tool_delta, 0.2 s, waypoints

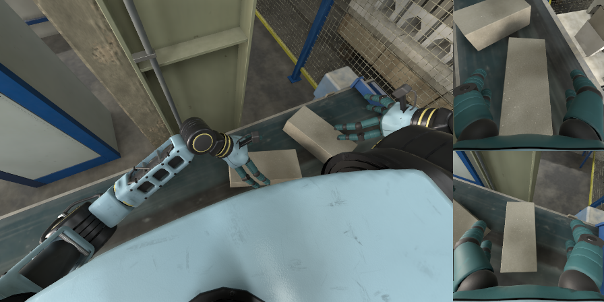R 368 451 308, -45 69 56, 73 -7 68, 112, tips 18 -72 127, 19 72 128, -19 72 128, -19 -72 128. L 94 520 200, 72 70 0, 6 -7 -100, 112, tips 18 72 128, 19 -72 128, -19 -72 128, -19 72 128. Base. Head -23 66. Camera 961, 0 91 41, 100 0 0

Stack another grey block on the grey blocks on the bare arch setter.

R500501500t500500500i500500499m500500500r500500500 L500500501500500500500t500496503i500504503m500505503r500496503 B500500500 E501500
